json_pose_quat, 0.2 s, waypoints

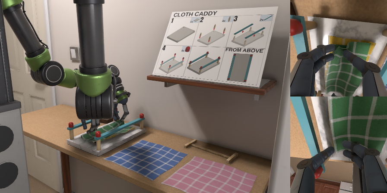R 375 150 74, 0 24 -97, -1 -97 -24, 17, tips 0 -18 146, 12 16 146, -12 17 147. L 573 133 72, 0 7 -100, -1 -100 -7, 17, tips 0 18 145, 12 -17 146, -12 -17 147. Base. Camera -353 -702 501, 79 57 -24, 59 -81 1
{"right": {"position": [0.375, 0.150, 0.074], "rotation": [0.121, -0.993, 0.003, -0.002], "gripper": 0.017, "thumb": [0.000, -0.018, 0.146], "index": [0.012, 0.016, 0.146], "middle": [-0.012, 0.017, 0.147]}, "left": {"position": [0.573, 0.133, 0.072], "rotation": [0.033, -0.999, 0.003, 0.000], "gripper": 0.017, "thumb": [0.000, 0.018, 0.145], "index": [0.012, -0.017, 0.146], "middle": [-0.012, -0.017, 0.147]}, "base": [0.000, 0.000, 0.000]}

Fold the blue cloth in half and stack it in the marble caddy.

{"right": {"position": [0.375, 0.150, 0.088], "index": [0.012, 0.016, 0.147], "middle": [-0.012, 0.016, 0.147]}, "left": {"position": [0.573, 0.133, 0.085], "index": [0.012, -0.016, 0.146], "middle": [-0.012, -0.016, 0.147]}}
